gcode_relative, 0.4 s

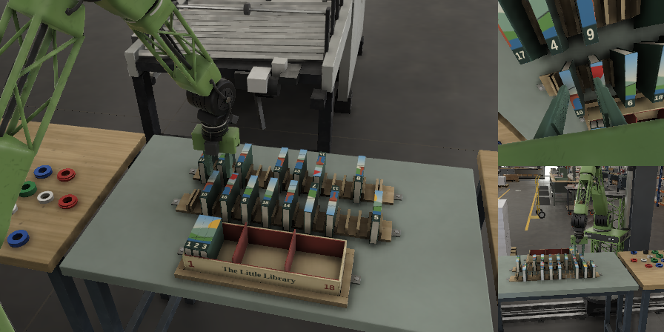R 772 138 101, 0 0 -100, 58 -81 0, 42. Base. Camera 199 -758 933, 48 64 -61, 77 -63 -6

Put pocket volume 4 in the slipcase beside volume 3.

G91 G1 X59.8 Y62.6 Z-1.2
